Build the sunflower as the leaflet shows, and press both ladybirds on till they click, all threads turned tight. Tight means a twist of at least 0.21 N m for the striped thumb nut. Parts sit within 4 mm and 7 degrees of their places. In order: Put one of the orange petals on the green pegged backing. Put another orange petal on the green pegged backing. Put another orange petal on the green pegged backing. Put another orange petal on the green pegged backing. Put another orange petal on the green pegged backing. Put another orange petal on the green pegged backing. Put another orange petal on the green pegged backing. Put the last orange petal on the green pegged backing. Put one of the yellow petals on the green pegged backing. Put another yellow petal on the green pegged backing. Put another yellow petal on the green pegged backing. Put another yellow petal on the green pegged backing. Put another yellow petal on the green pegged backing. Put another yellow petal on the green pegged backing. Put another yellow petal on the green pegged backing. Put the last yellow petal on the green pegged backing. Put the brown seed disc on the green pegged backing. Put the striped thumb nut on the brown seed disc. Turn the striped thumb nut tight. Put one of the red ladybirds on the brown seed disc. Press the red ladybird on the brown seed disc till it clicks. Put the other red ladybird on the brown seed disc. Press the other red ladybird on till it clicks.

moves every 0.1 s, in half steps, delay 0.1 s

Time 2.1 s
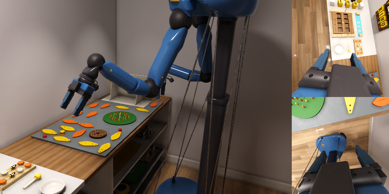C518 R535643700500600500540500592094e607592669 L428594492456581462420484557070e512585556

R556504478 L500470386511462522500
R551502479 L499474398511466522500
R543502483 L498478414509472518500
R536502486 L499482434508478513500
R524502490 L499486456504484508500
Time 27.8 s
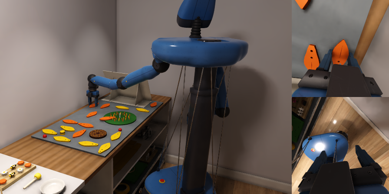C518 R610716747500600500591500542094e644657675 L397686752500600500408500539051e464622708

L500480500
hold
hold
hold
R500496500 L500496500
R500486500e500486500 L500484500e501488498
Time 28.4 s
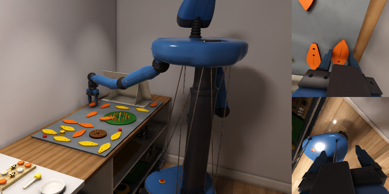C518 R610716747500600500591500542094e644657675 L397682752501600500408500539051e464622708

R500470500e500468500 L500470500e501470498
R500458500e500458500 L500458500e500460500
R501448498e500458500 L501448498e501460498
R501450498e500460500 L501448498e501462498
R500460500e500460500 L500460500e500462500
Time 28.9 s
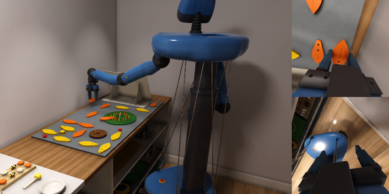C518 R610705747500600500591500542094e644649675 L397671752500600501408500539051e464614708

R500464500e500462500 L500466500e500462500
R500464500e500462500 L500462500e500462500
R500462500e500462500 L500460500e500462500
R500460500e500462500 L500460500e500462500
R500462500e500462500 L500464500e500462500
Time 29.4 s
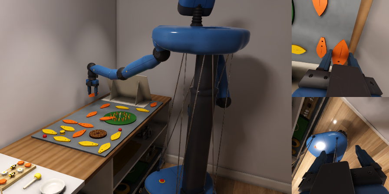C518 R610695747500600500591500542094e644639675 L397661752500600500408500539051e464604708

R500464500e500462500 L500464500e501464498
R500472500e500462500 L500470500e501464498
R500484500e500470500 L500482500e500472500
Re500486500 Le500488500
hold
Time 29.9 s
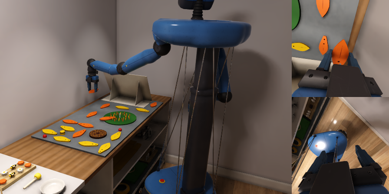C518 R610688747500600500591500542094e644629675 L397654752500600500408500539051e464594708

L500500500
hold
hold
L504498498500506500500
L512502493500514500500
L524508490500528500500
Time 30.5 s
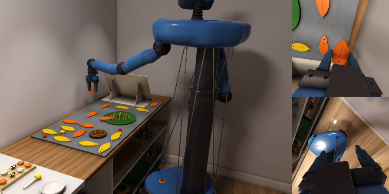C518 R610688747500600500591500542094e644629675 L397654752501600500408500540051e464594708

L537512484500544500500
L549516478500560500500
L558518472500572500500
L565520469500578500500
L565522469500580500500
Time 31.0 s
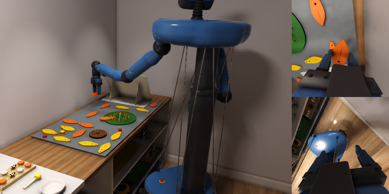C518 R610688747500600500591500542094e644629675 L408658747500600501437499577051e474609702

L565522469500580500500
L564520471498580499500
L564520471498580499500
L565522469500580500500
L565522469500580500500
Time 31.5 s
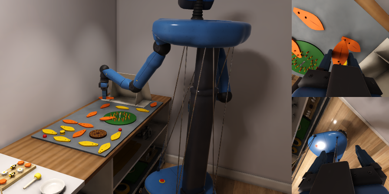C518 R610688747500600500591500542094e644629675 L426663738500600501508499600051e490624693

L564520471498578499500
L564520471498578499500
L565522469500580500500
L565522469500580500500
L564522471500580500500
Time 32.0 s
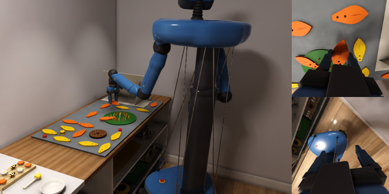C518 R610688747500600500591500542094e644629675 L444669730500600501574500567051e505633683

L562520470500580500500
L565522469498580499500
L561520471498576499500
L554518474500570500500
L543514479500556500500
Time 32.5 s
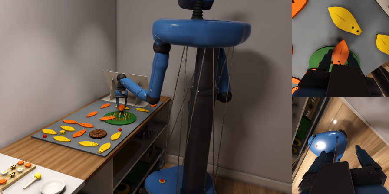C518 R610688747500600500591500542094e644629675 L461675722500600500600500498051e521637672

L533512484500542500500
L521508490500528500500
L513504495498514499500
L506500499498506499500
L501500498
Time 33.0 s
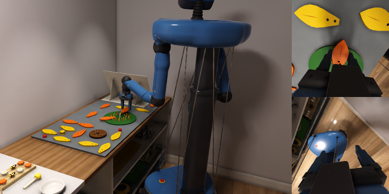C518 R610688747500600500591500542094e644629675 L469678718500600500593500463051e528638667

hold
L500500500
hold
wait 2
L498504499
L498508499
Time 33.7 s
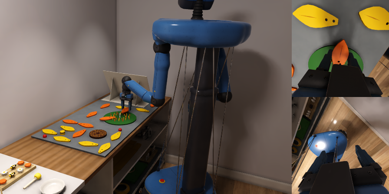C518 R610688747500600500591500542094e644629675 L470678718500600499593499462051e528638667

L499512497
L499512497
L500514500
L500516500
L500512500
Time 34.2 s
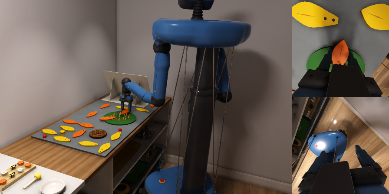C518 R610688747500600500591500542094e644629675 L469682717500600499593499463051e528638666

L500508500
hold
hold
hold
L500500500502500501510
L500500500502500501509
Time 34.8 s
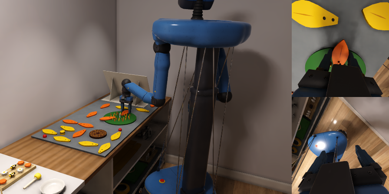C518 R610688747500600500591500542094e644629675 L469684717500600500593500463051e529638666

hold
hold
hold
hold
L500490500
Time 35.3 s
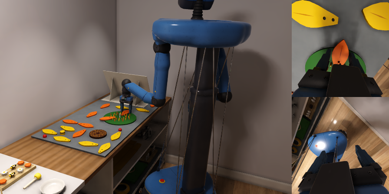C518 R610688747500600500591500542094e644629675 L469684717500600500593500463060e529638666

L500476500
L490472508
L475482522
L455492537498502499510
L435496553500504500500
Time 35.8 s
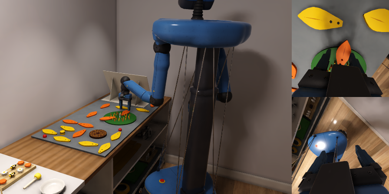C518 R610688747500600500591500542094e644629675 L466679720500600500593500462060e526638668

L422498565500504500500
L416500571500504500500
L410500575502506501500
L410498575502506501500
L416500571502504501500
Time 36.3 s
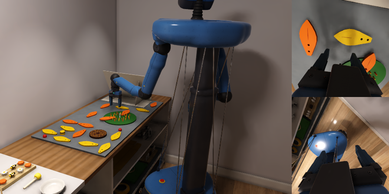C518 R610688747500600500591500542094e644629675 L446679737500600500591500458070e506632686

L422502565502504501500
L434502554
L450504541502502501500
L468504526502502501500
L483502515
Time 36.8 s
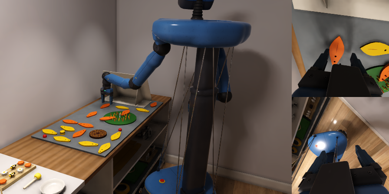C518 R610688747500600500591500542094e644629675 L426680754501600500589500455070e487619701

L491502506
hold
hold
hold
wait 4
L502510501499500502500
